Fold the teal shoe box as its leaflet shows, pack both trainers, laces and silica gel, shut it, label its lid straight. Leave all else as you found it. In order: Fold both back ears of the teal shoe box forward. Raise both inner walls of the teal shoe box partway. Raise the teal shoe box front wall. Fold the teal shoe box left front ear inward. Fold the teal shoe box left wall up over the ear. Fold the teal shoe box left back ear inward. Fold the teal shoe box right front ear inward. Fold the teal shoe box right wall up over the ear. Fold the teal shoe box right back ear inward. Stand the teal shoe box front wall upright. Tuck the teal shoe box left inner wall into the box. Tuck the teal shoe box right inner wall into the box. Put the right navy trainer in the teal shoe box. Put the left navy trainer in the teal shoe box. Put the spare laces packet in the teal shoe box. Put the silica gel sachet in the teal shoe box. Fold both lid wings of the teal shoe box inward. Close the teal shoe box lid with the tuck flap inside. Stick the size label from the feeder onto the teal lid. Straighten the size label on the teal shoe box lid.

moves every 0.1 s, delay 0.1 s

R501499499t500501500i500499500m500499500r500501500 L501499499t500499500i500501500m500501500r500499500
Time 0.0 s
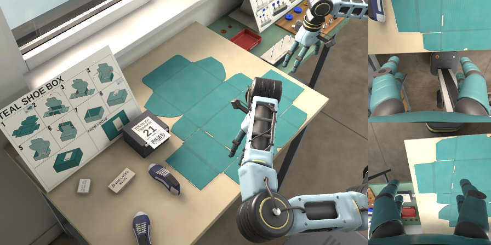C552 R603723497500600500427500431112t519434631i519566631m481566631r481434631e678678491 L549722405500600500573500569112t519566631i519434631m481434631r481566631e541680330

R501490499t500512500i500488500m500488500r500512500 L501490499t500488500i500512500m500512500r500488500
R501476499 L501477499
R501473499t500511500i500489500m500489500r500511500 L501473500t500489500i500511500m500511500r500489500
Rt500511499i500490499m500490499r500510499 Lt500489500i500511500m500511500r500489500
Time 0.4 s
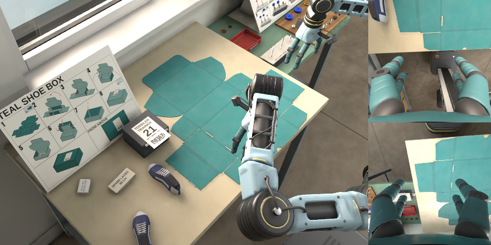C552 R603718497500600500427500431094t519445631i519556632m481556632r481444632e678677491 L549718405500600500573500569095t519555631i519444631m481444631r481556631e541679330

R501493500t500511500i500489500m500489500r500511500 L501493500t500489500i500511500m500511500r500489500
Rt500511500i500489500m500489500r500511500 Lt500489500i500511500m500511500r500489500
Rt500512500i500489500m500489500r500511500 Lt500489500i500511500m500511500r500489500
Rt500512500i500489500m500489500r500511500 Lt500489500i500511500m500511500r500489500
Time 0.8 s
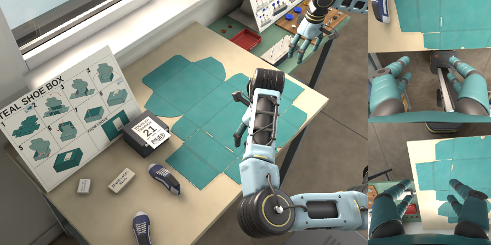C552 R603715497500600500427500431070t519458631i519544631m481544631r481456631e677675490 L549715405500600500573500569071t519542631i519456631m481456631r481544631e541677331

Rt500512500i500489500m500489500r500511500 Lt500489500i500511500m500511500r500489500
Rt500512500i500488500m500488500r500512500 L502499499t500488500i500511500m500511500r500489500
R502499499t500512500i500488500m500488500r500512500 L502499499t500488500i500512500m500512500r500488500
Rt500512500i500488500m500488500r500512500 Lt500487500i500512500m500512500r500488500
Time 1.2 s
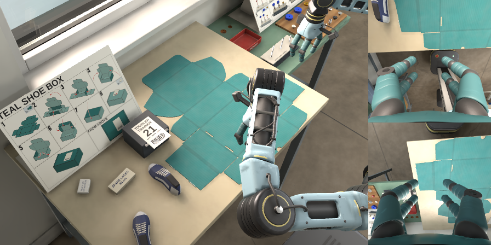C552 R603715497500600500427500431042t519473631i519531632m481531632r481469632e677675490 L549715405500600500573500569044t519528632i519468632m481468632r481532632e541677331

Rt500511500i500487500m500487500r500513500 Lt500488499i500513499m500513499r500487499
R502500499t500506500i500488500m500488500r500512500 Lt500494499i500512499m500512499r500488499
Rt500504500i500494500m500494500r500506500 Lt500496500i500506500m500506500r500494500
Rt500503499i500496499m500496499r500504499 Li500505500m500505500r500495500
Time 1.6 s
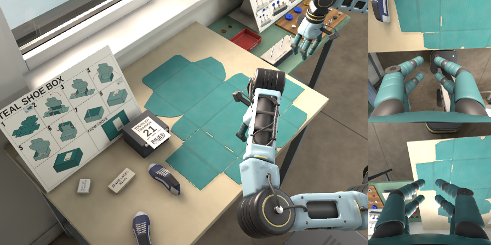C552 R603715497500600500427500431017t519485631i519517632m481517632r481483632e678675490 L550715405500600500573500569018t519516631i519482631m481482631r481518631e541677331

R501499499t500501500 L501499499t500494498i500508497m500508497r500492497
R501495499e499495499 L501495499t500496499i500507498m500507498r500493498e500495500
R501488499i500499500m500499500r500501500e499488499 L501489499t500501500i500500501m500500501r500500501e500488501
R501480499e499481500 L501481499t500503501i500497501m500497501r500503501e500480501
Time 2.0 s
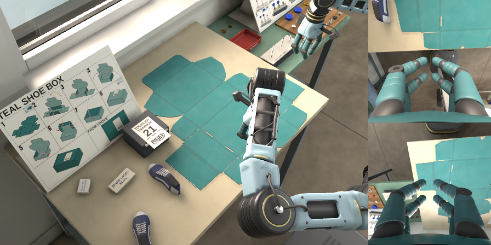C552 R603714497500600500427500431013t519486631i519515631m481515631r481485631e678675490 L550714405500600500573500569006t519511630i519489629m481489629r481511629e542677331

R501474500e498475500 L502474499i500497501m500497501r500503501e500475502
R501468500e498472499 L502467499e500472502
R501468500e498472499 L501467500e500472502
R501471499e498473499 L501470500e500473502
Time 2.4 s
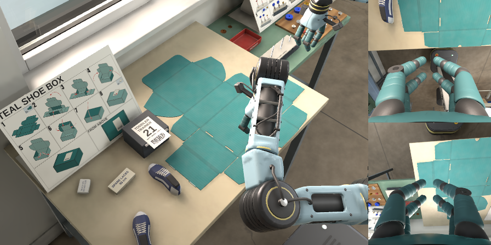C552 R603705497500600500427500431013t519486631i519515631m481515631r481485631e678667490 L550704405500600500573500569012t519514631i519486631m481486631r481514631e542669331

R501474499e499475500 L501474500e500474502
R501475499e499475500 L501475499e500475501
R501475500e499476500 L501476499e500475501
R501475500e499476500 L501475499e500475501
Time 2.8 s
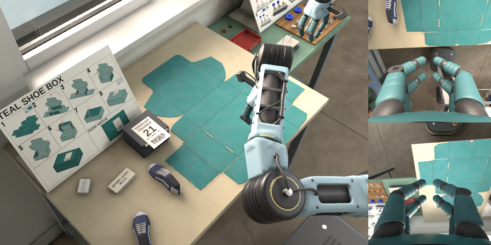C552 R603695497500600500427500431013t519486631i519515631m481515631r481485631e678657490 L550695405500600500573500569012t519514631i519486631m481486631r481514631e542659331

R501475500e499476500 L501475500e500475501
R501475499e499475500 L501475500e500475502
R501475499e499475500 L501475500e500475501
R501478499e499477500 L501478499e499476501
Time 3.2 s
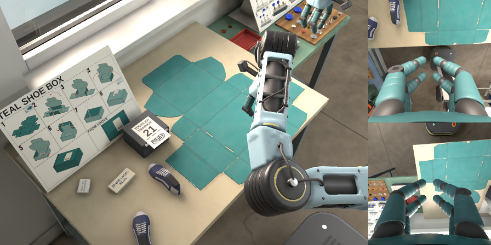C552 R603687497500600500427500431013t519486631i519515631m481515631r481485631e678648490 L550686405500600500573500569012t519514631i519486631m481486631r481514631e542651331

R502484499e500481501 L501484499e499481500
hold
hold
hold
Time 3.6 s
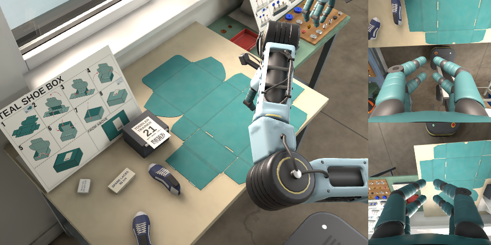C552 R603682497500600500427500431013t519486631i519515631m481515631r481485631e678641490 L550681405500600500573500569012t519514631i519486631m481486631r481514631e542644331

R501499500
hold
hold
R501499499 B502501501
B510506504
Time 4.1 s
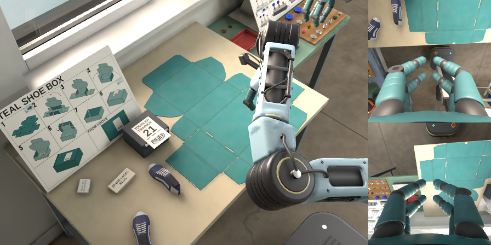C552 R603682497500600500427500431013t519486631i519515631m481515631r481485631e678641490 L550681405500600500573500569012t519514631i519486631m481486631r481514631e542644331

B521513509
B531519513
B536521515
B533519514
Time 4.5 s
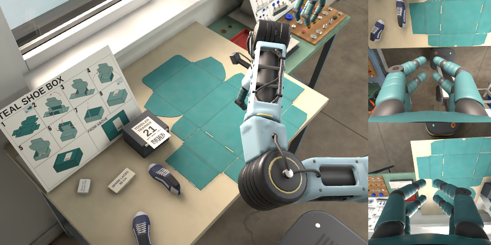C552 R593681498500600500429500430013t519486631i519515631m481515631r481485631e666641493 L541681405500600500571500570012t519514631i519486631m481486631r481514631e534644331

B523513510
B510506505
hold
hold
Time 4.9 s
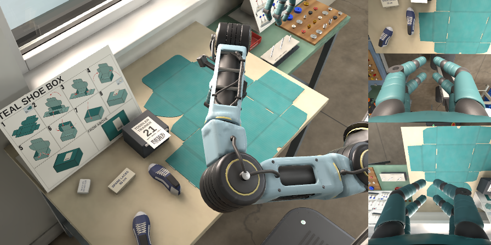C552 R574682499501600500431501428013t519486631i519515631m481515631r481485631e652641496 L526682405501600500569499573012t519514631i519486631m481486631r481514631e524644330

hold
hold
hold
hold
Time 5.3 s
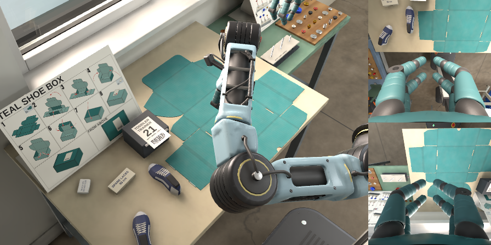C552 R577681499500600500431500428013t519486631i519515631m481515631r481485631e652641496 L529681404500600500569500573012t519514631i519486631m481486631r481514631e524644330

hold
hold
hold
hold
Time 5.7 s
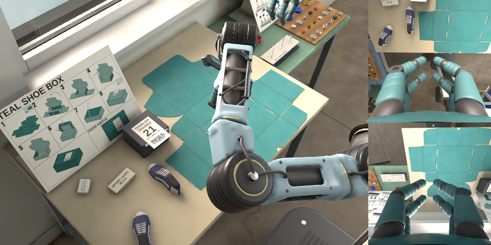C552 R577681499500600500431500428013t519486631i519515631m481515631r481485631e652641496 L528681404500600500569500573012t519514631i519486631m481486631r481514631e524644330

hold
hold
R498501499500502502500
R489504498501508505500e493509501
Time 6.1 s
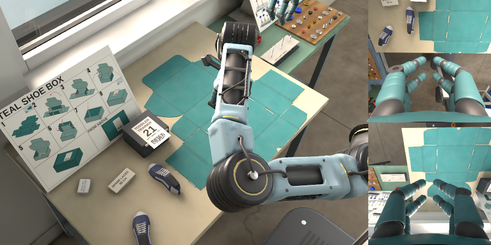C552 R576682499500600500431500428013t519486631i519515631m481515631r481485631e652641496 L528681405500600500569500573012t519514631i519486631m481486631r481514631e524644330

R476509498501516509500e487517501
R462513497499525514500e482527501
R451517497496534519500e480537501
R443520499491544524500e477549499
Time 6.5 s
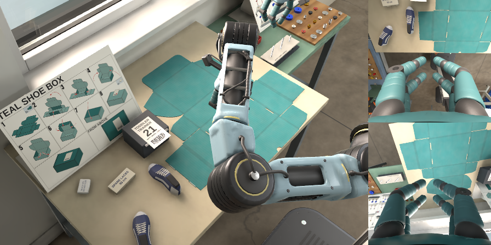C552 R569684499492600501420494440013t519486631i519514631m481515631r481485631e648646496 L528681404500600500569500573012t519514631i519486631m481486631r481514631e524644330

R440523502485553527500e479557496 Le499502502
R442527510478561529500e483565492
R450531520471567529500e487568488
R462540531465570527500e495572483
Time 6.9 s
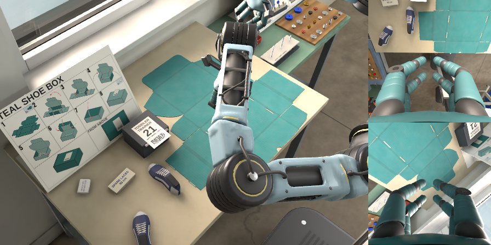C552 R547692499463593499407463498012t519486631i519514631m481514631r481486631e640664495 L528681404500600500569500573012t519514631i519486631m481486631r481514631e524644330

R477549542461572525500e500572478
R493559548460570521500e505569474
R509566550462566517500e509562472
R521569546467559513500e511553472
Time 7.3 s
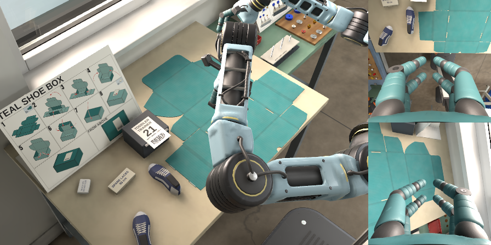C552 R536708512438579503455462581012t519486631i519514631m481514631r481486631e639688488 L528681404500600500569500573012t519514631i519486631m481486631r481514631e524644330

R526564539473550509500e512542475
R526553528480538506500e510531479
R520536518488525504500
R511518508494513502500
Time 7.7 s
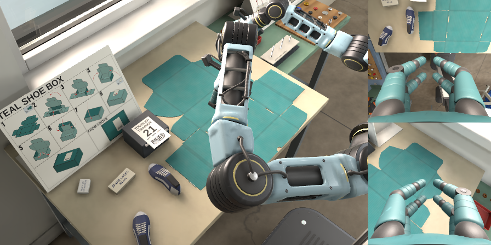C552 R543730527435574515517495598012t519486631i519514631m481514631r481486631e643704479 L528681404500600500569500573012t519514631i519486631m481486631r481514631e524644330

R505506503
hold
hold
hold
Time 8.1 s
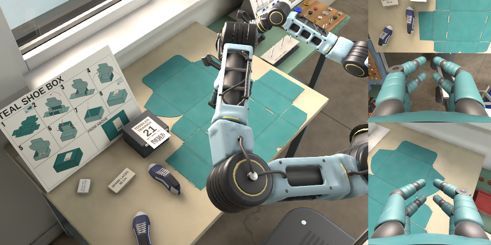C552 R545735529436574519528501596012t519486631i519514631m481514631r481486631e644707478 L528681404500600500569500573012t519514631i519486631m481486631r481514631e524644330

L501499501
L496499507502501503500
L488497521505504507500
L477495540509508512500e494504526
L468493560513511517500e491512539
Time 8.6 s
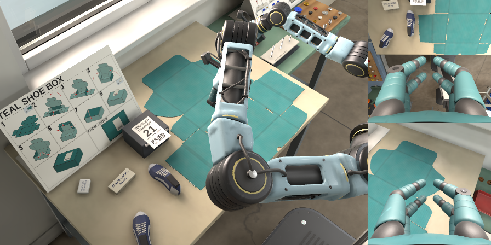C552 R545735529436574519528500596012t519486631i519514631m481514631r481486631e644707478 L526681407497600502570500572012t519514631i519486631m481486631r481514631e524644332

R501500500 L462492578517513521500e491520550
L460492591520515524500e494528559
L460494597522515525500e498540563
L460501595521512523500e504552565
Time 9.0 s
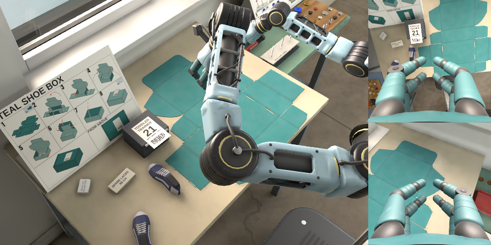C552 R545735529436574519528500596012t519486631i519514631m481514631r481486631e644707478 L513678432477595521579506561012t519514631i519486631m481486631r481514631e521649348

L458515586519508520500e513563561
L457536570514503517500e523572556
L458559551508499514500e531574547
L464582530500496510500e539573538
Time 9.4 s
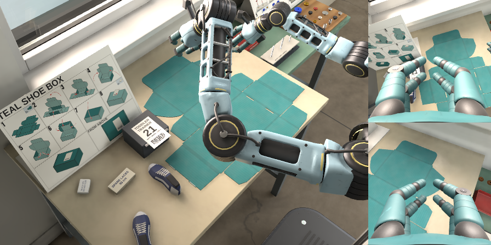C552 R545735529436574519528500596012t519486631i519514631m481514631r481486631e645707478 L499680461462583541584512553012t519514631i519486631m481486631r481514631e524668371

L474598511494495507500e542567528
L487602497489496504500e543558520
L497595488487497503500e539546513
L504576486488499501500e531533509
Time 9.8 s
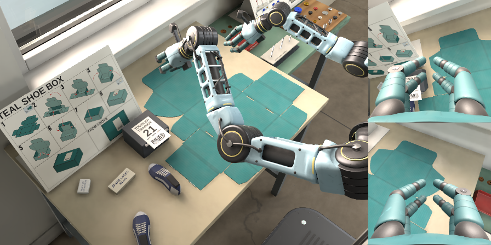C552 R545735529436574519528500596012t519486631i519514631m481514631r481486631e645707478 L486713472453580537580522555013t519514631i519486631m481486631r481514631e538691383

L506550489492500501500e521520505
L504525493
hold
hold
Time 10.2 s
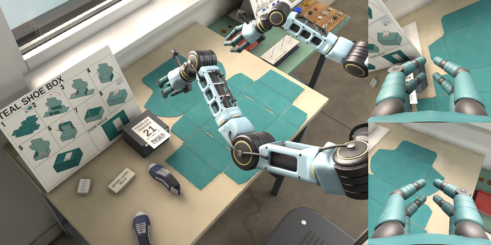C552 R545735529436574519528500596012t519486631i519514631m481514631r481486631e645707478 L487734468452584527580528553013t519514631i519486631m481486631r481514631e546701384

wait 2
L501499499
R501511498 L502512499500499500500
R502534498501501500500 L503534498
R503551498 L504552497
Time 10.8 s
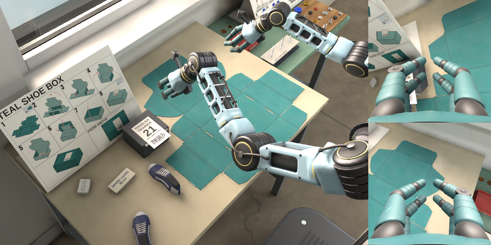C552 R545736529436574519528500596012t519486631i519514631m481514631r481486631e645707477 L487735468452583527580529553013t519514631i519486631m481486631r481514631e546701384

R503556498 L503556497
R503552498 L503552498500500500500
R502546498 L502546498
R502538498 L502537498
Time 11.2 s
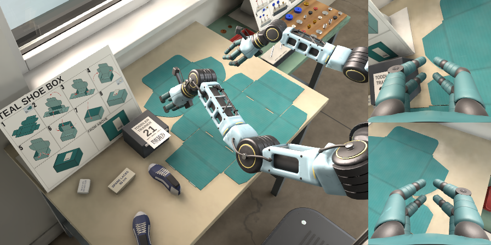C552 R546754529436574519529500596012t519486631i519514631m481514631r481486631e644710474 L488754468452584526579529554013t519514631i519486631m481486631r481514631e550704385

R501528499 L502527498
R502517499 L501516498
L501508499
Lr500501501
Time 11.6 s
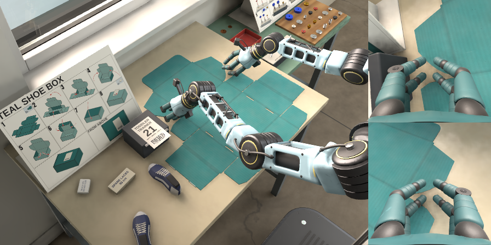C552 R546765529436574520529500596012t519486631i519514631m481514631r481486631e642710472 L488765467452583526579529554013t519514631i519486631m481486631r481513630e552704387

R501503499500500499500
L500502498r500503502
Lr500504502
Lr500505502
hold
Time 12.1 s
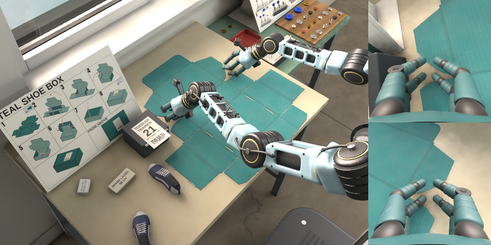C552 R546765529436574520529499596012t519486631i519514631m481514631r481486631e642710472 L488765468452583527579529554013t519514631i519486631m481486631r481512630e552703388

R503503497r500499501 L502502496r500506502
R507503493 L506503492
R514503486499499498500 L513503486500503498500
R522503478499496496500 L521503478501508495500r500507503
R526504472498493494500r500497501 L525503472503513492500r500508503e498530453
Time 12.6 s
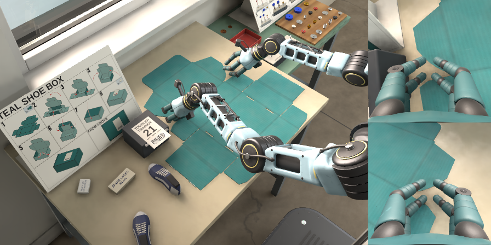C552 R548765527436574520529499596012t519486631i519514631m481515631r481487631e645712471 L490765466452584527580528553013t519514631i519486631m481486631r481511630e552706384

R528504470498492492500 L527503469504516491500r500509503
R528504470498492492500 L528503469504517490500r500509503
R528504470498492492500r500496502 L528504470503517490500r500510503
R528504470498492492500m500500501r500495502e526506498 L528504471503517490500
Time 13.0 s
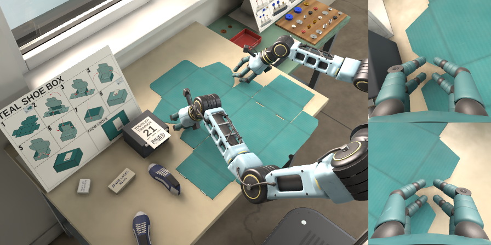C552 R557765517440579514521498598012t519486631i519514631m481515631r481488630e655718469 L499765457466586538590518540013t519514631i519486631m481486631r481512630e552716367

R528504470498492492500 L528504471503517490500
R527504471498492492500r500494502 L527504471503517490500r500510503
R526504472498493493500r500494502 L526504473503515491500
R523505476498495495500m500499500r500494502 L523504477502511493500
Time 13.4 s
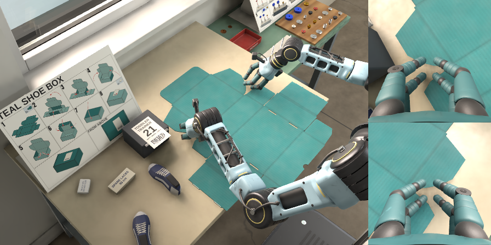C552 R567765507446584508512498599012t519486631i519514631m481515632r481487631e664720468 L509766447484587547598506521013t519514631i519486631m481486631r481514631e553720353

R519505480498497497500r500494501 L520504481
R514504485m500498499 L515504486
R510504490r500494501 L510504491
R505500495 L505500495
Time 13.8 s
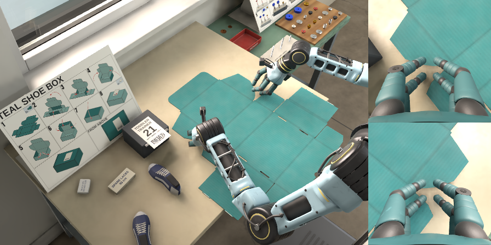C552 R573766500449586505507498600012t519486631i519514631m481516632r481486631e671721467 L517766440494586550599500512013t519514631i519486631m481486631r481515631e554721345

R502493500 L501493498
R502481502r500495502 L498480498
R506465504r500498501 L496465494
R508464503r500503500 L496464492r500496499
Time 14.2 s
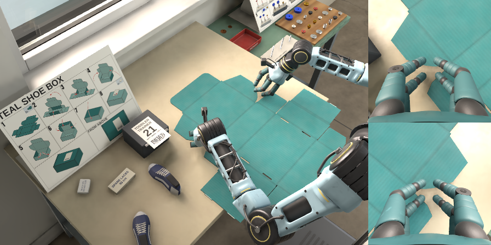C552 R575764500450587504507499600012t519486631i519514631m481514631r481482632e672721467 L517763440494587550599500512013t519514631i519486631m481486631r481521633e554721344

R507476501m500501500r500504499 L499476493r500493498
Rr500504499 Lr500493498
R501498500
L500500500
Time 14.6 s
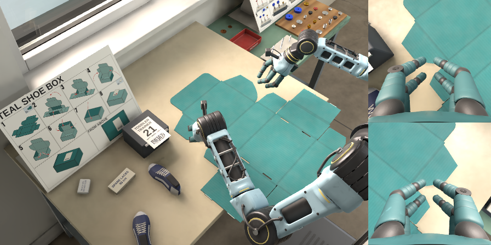C552 R577754501450587504507499600012t519486631i519514631m481514631r481484632e674720469 L516754437494587550599500512013t519514631i519486631m481486631r481517632e552720342

hold
B496500500
B484500500
B468499500
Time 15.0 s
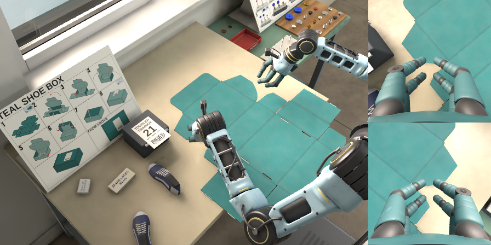C552 R577754501450587504507500600012t519486631i519514631m481515631r481485631e674719469 L516754437494587550599500512013t519514631i519486631m481486631r481515631e552720342

B455499500
B450499499
B453499499
B463499500
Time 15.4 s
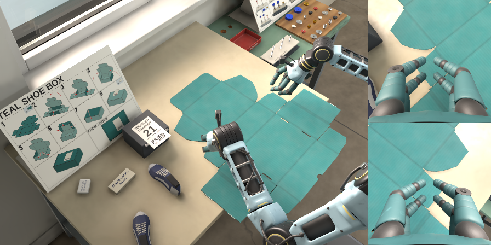C552 R590754489450586504507499600012t519486631i519514631m481515631r481485631e687720457 L529754426494587550599500512013t519514631i519486631m481486631r481515631e565720330

B479500500
hold
hold
hold
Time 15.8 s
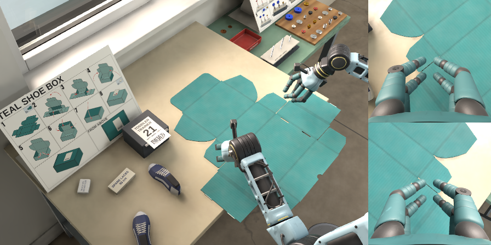C552 R598754482450586504507499600012t519486631i519514631m481515631r481485631e694719451 L537754419494586550599500511013t519514631i519486631m481486631r481515631e572720324

hold
hold
hold
hold
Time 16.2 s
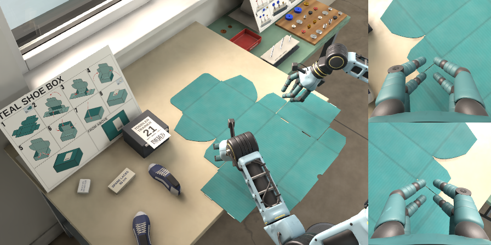C552 R597754483450587504507500600012t519486631i519514631m481515631r481485631e694720451 L536754419494587550599500512013t519514631i519486631m481486631r481515631e572720324

hold
hold
hold
R504499499498500500500t500502500i500499500m500499500r500502500 L501499496500500498500t500499500r500498499
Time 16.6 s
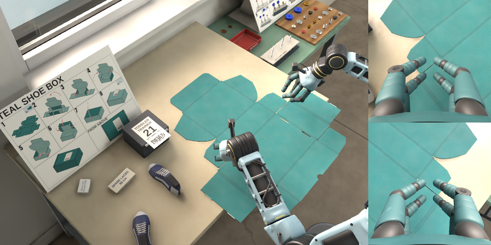C552 R597754483450587504507500600012t519486631i519514631m481515631r481485631e694720451 L536754419494587550599500511013t519514631i519486631m481486631r481515631e572720324

R519500500488502501500t500506500i500495500m500495500r500506500 L501500481501498488500t500496500i500504500m500504500r500494499
R536501500476504502500 L501501463503495477500r500494500
R549501500468506503500t500506500i500495500m500495500r500506500 L502501450504494468500t500496500i500504500m500504500
R553500499465506503500t500506500i500495500m500495500r500506500 L502500446504493466500t500495500i500504500m500504500r500496500
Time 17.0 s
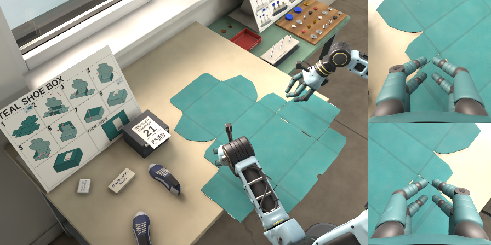C552 R602755483449586494509512599005t519490631i519511631m481512631r481489631e697719451 L537755414504586551598487514007t519512631i519488631m481488631r481511631e573720320

R554500500465506503500i500495500m500495500r500505500 L502501446504494465500i500504500m500504500r500495500
R553501500465506503500i500495500m500495500 L501501446504494464500t500495500i500504500m500504500r500495500
R553502501464506503500t500504498i500495498m500496498r500505498 L501502446504494464500i500504500m500504500
R554503500464506503500i500495498m500496498r500506498 L501503445504494464500t500497499i500504499m500504499r500496498
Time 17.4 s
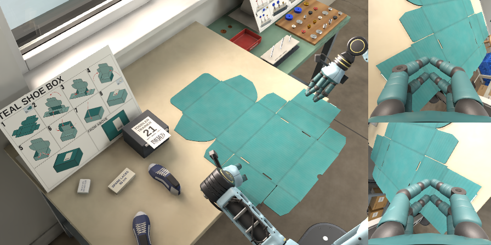C552 R621755482445575464515552584000t519494632i519508632m481508632r481494632e706718449 L538755395534575557583448520000t519507631i519492631m481492631r481506631e575719311

R554505500464506503500m500496498 L502505445504494464500t500496498i500506497m500506497r500494497
R555507499464506502500t500504498i500494497m500494498r500507497 L503507445504494464500i500506497
R555512499464506502500i500493497e506491510 L503512445504494465500i500506498m500506498e492491491
R552519500466505502500r500506497e503487518 L501519447503494467500r500494498e483487494
